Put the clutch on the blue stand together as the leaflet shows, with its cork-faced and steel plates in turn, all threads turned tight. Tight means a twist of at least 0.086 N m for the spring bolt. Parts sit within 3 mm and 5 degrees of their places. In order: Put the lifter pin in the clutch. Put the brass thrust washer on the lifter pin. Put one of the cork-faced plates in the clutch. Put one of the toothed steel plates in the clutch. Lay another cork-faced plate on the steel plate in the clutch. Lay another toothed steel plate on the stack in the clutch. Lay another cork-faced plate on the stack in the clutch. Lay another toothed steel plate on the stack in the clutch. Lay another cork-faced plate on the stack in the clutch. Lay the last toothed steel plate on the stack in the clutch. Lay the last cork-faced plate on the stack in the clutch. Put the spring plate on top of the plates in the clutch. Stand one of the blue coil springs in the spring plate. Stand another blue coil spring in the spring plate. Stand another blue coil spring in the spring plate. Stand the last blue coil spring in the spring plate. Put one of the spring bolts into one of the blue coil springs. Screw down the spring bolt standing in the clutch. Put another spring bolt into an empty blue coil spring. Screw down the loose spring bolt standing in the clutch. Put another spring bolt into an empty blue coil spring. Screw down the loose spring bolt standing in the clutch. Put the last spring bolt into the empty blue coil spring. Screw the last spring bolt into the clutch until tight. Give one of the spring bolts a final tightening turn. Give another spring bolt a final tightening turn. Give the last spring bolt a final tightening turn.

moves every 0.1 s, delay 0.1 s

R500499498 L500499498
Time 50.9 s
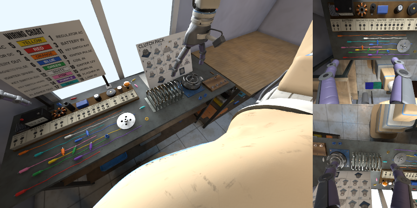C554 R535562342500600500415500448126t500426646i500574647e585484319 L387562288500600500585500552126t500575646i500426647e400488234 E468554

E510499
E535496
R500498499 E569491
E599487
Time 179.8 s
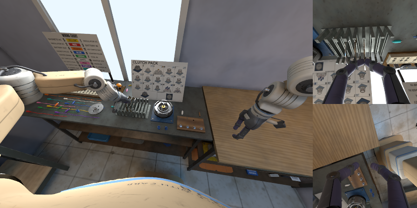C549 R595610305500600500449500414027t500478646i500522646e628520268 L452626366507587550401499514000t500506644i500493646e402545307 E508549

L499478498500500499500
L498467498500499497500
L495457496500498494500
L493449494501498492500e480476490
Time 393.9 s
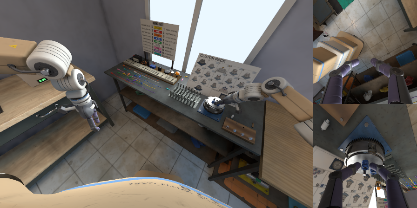C549 R609631365492588547401500484023t500481646i500520647e614560278 L433606312498599489462510592027t500522646i500478647e391516297 E508549

R499496498
R499486498
R499474496
R494470485499500500500
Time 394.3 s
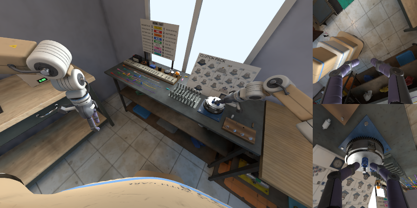C549 R608626364492588547401500484024t500479646i500520647e616558277 L433607312498599489462510592027t500522646i500478647e391516297 E508549

R488470471
R482474457e526502474
R478478448499499500500e527495474
R476483444493492498500e519480487
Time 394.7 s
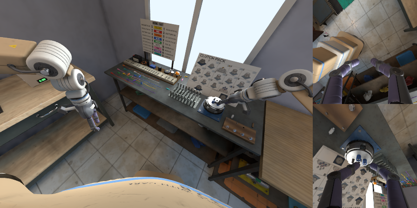C549 R602614348493588547401501484024t500479646i500520647e627557267 L433606311498599489462510592027t500522646i500478647e391516297 E508549

R475486444486485495500e510465501
R475487444481481493500e502450512
R475488443478479492500e495446516
R478489445479481493500e489450516 Le501500501
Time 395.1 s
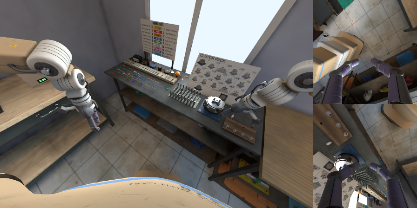C549 R591609325494597524409504460024t500479646i500520647e629540269 L433606312498599489462510592027t500522646i500478647e391516297 E508549

R480489449480482493500e486457516
R485492460484485494500e483468515
R490494473489490496500e487481511
R494497485493495498500e491492508
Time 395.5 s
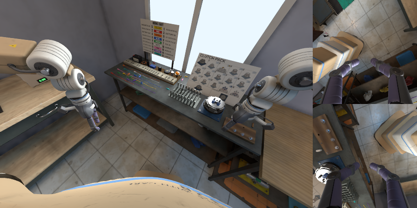C549 R585606308500600503419501441024t500479646i500520647e625526273 L433606312498599489462510592027t500522646i500478647e391516297 E508549

R498498494e496496504
hold
hold
R500492498e498491500 L500498499501493500500
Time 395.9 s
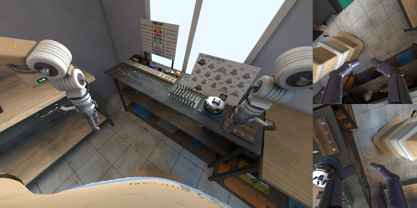C549 R584606306500600500420500440024t500479646i500520647e624525274 L433606312498599489462510592027t500522646i500478647e391516297 E508549

R500485498e497485499 L500497499501485501500
R499482499e497481498 L500495498501475501500
R499484499e496482498 L500493498502466502500e498496497
R500490499e497489499 L500493499503458502500e497493495
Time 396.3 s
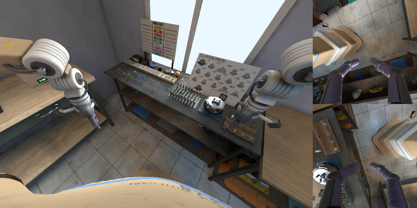C549 R584601306500600500420500440024t500479646i500520647e623519273 L433605312500600490438508578027t500522646i500478647e390516296 E508549

R500496499 L501493498503454502500e497495495
L501492498503452502500e497497496
L501492499502452502500
L501492499502453502500
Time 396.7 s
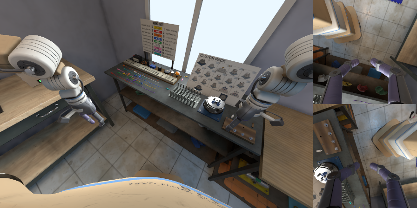C549 R584599306500600499420500440024t500479646i500520647e622516273 L434602312502600496401502513027t500522646i500478647e387514294 E508549

L501493498502457502500
L501494498502464502500
L500495498502470501500
L500496499501478501500e502496500
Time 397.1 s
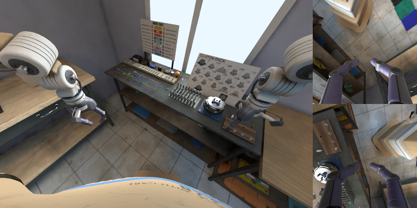C549 R584599306500600499420500440024t500479646i500520647e622516273 L434600312501600499409500459027t500522646i500478647e387513293 E508549

L500497499501486501500
L501497499501493500500
L501498498500497500500
L500499498
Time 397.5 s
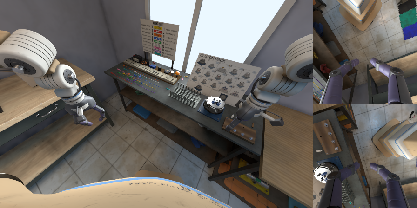C549 R584599306500600499420500440024t500479646i500520647e622516273 L434599312500600500416500446027t500522646i500478647e388512293 E508549

hold
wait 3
R501499499
hold
hold
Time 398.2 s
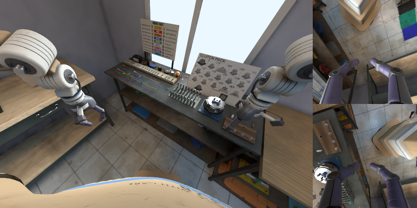C549 R585599306500600499420500440024t500479646i500520647e623516273 L434599312500600500416500446027t500522646i500478647e388512293 E508549

hold
B500501499
B502505494
B504512488
B506518482
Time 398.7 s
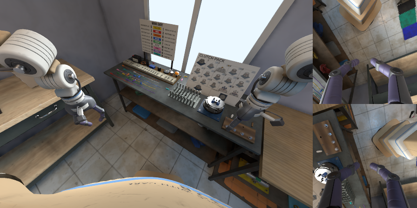C549 R584599307500600500420500440024t500479646i500520647e622516273 L434599312500600500416500446027t500522646i500478647e387512293 E508549

B507524476
B509530470
B512536464
B514542458
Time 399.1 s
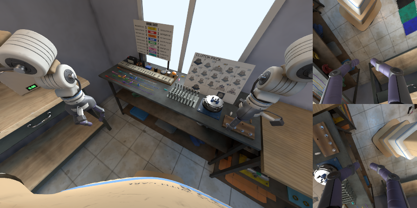C549 R584599307500600500420500440024t500479646i500520647e622516273 L434599312500600500416500446027t500522646i500478647e387512294 E508549

R498499500 B516545454
B518550449
B519555444
B520558441
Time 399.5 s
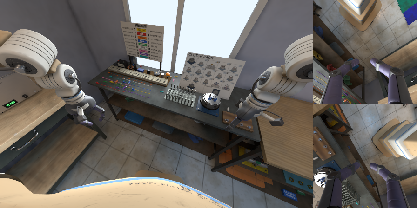C549 R585599307500600499420500440024t500479646i500520647e622516273 L434599312500600500416500446027t500522646i500478647e388512293 E508549

B522562437
B523563436
B525566433
B525567432
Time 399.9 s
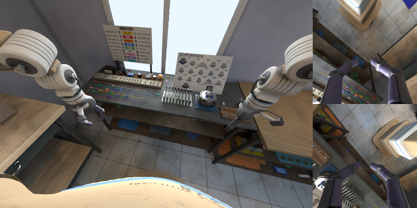C549 R585599307500600500420500440024t500479646i500520647e623516273 L434599312500600500416500446027t500522646i500478647e388512294 E508549

B526570429
B526570428
B526571428
B525568431
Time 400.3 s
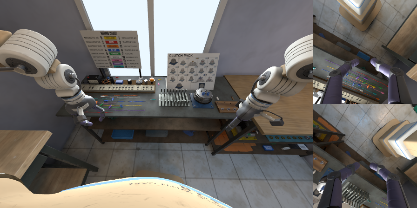C549 R585599307500600500420500440024t500479646i500520647e623516273 L434600312500600500416500446027t500522646i500478647e388512293 E508549

B525569430
B524565433
B523564435
B522560439
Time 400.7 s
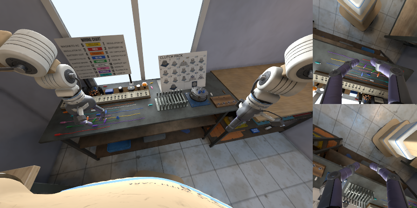C549 R585599307500600500420500440024t500479646i500520647e623516273 L434600312500600500416500446027t500522646i500478647e388512293 E508549

B521558441
B519552446
B517549450
B516546454
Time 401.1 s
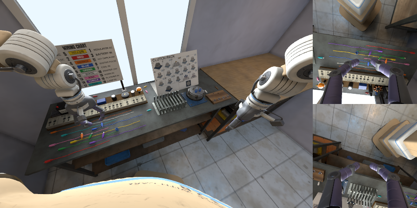C549 R585599306500600500420500440024t500479646i500520647e623516272 L434599312500600500416500446027t500522646i500478647e388512293 E508549

B514541459
B511534465
B509529470
B508524476
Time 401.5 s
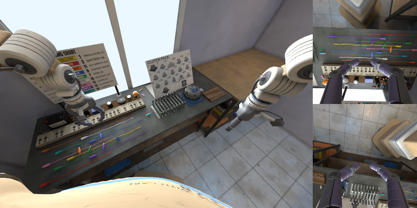C549 R585599306500600499420500440024t500479646i500520647e623516272 L434599311500600500416500446027t500522646i500478647e388512293 E508549

B506517483
B503510490
hold
hold
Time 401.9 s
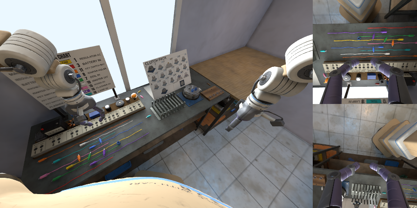C549 R585599306500600499420500440024t500479646i500520647e623516272 L434599311500600500416500446027t500522646i500478647e388512293 E508549

hold
hold
hold
R500501499e500507502 L500501499e500507502
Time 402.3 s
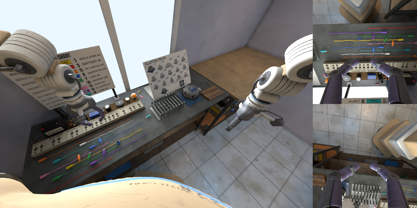C549 R585599306500600499420500440024t500479646i500520647e623516273 L434599312500600500416500446027t500522646i500478647e388512293 E508549

R500507498e501517502 L500507498e498523504
R500515498e501523502 L500515498e497538506
R500522499e500524503 L500521499e499538506
R500523499e499523503 L500523500e501529504
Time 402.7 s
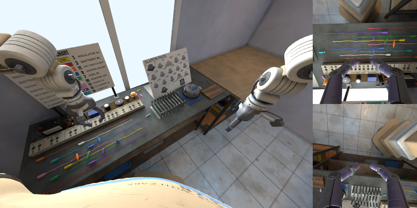C549 R585600306500600499420500440024t500479646i500520647e623519273 L434600311500600500416500446027t500522646i500478647e386519294 E508549

R500523499e499523502 L500523499e501524503
R500521498e499522502 L500521498e501521502
R500518498e500519501 L500517498e501519501
R500517499e499519501 L500517499e501519501
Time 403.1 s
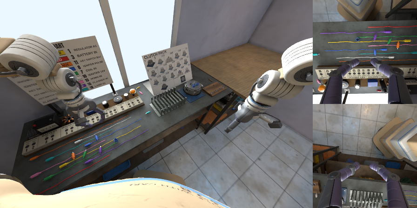C549 R585601305500600499420500440024t500479646i500520647e623520273 L434601311500600500416500446027t500522646i500478647e386520294 E508549

R500513499e499518501 L501514499e501518501
R500506499e499511500 L501506499e501511501
hold
hold
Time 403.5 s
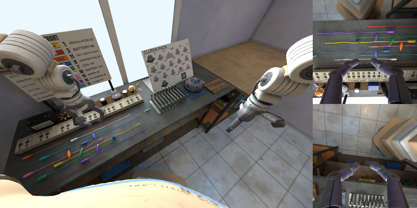C549 R584599305500600500420500440024t500479646i500520647e623518272 L434599310500600500416500447027t500522646i500478647e386518294 E508549

hold
hold
L489501504501500501500e495496495
L477502510503500502500e491493489
